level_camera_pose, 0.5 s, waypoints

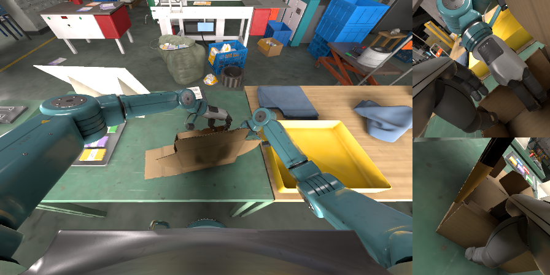R 104 558 329, -2 100 -1, -100 -2 -6, 24, tips 15 27 125, 21 66 125, 4 66 125. L 65 477 391, 21 98 3, -96 21 -16, 32, tips 15 -24 124, 21 -70 125, 4 -70 126. Base. Head 0 54. Camera 1378, 0 81 58, 100 0 0
R526640332498600499400498494024t500500500i500500500m500500500 L516619348521598503404521484032t500500500i500500500m500500500 B500500500 E500500

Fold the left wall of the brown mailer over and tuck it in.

R526638332498600499400498494000t502523492i499484496m501494498 L516619348521598503404521484031t500499500m500499500 E499500
